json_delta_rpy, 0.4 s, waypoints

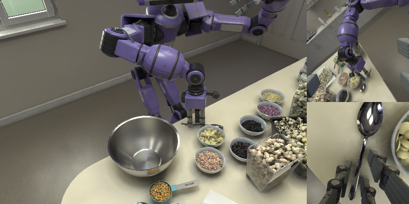R 605 -210 28, 7 5 -100, 66 -75 1, 24. L 493 113 437, -4 -92 -38, -89 21 -41, 128. Camera 1134 -733 721, -68 39 -62, 54 84 -6

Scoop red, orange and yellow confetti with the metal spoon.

{"right": {"position": {"x": 0.0, "y": 0.2, "z": -10.6}}, "left": {"position": {"x": 0.0, "y": 0.1, "z": 0.0}}}
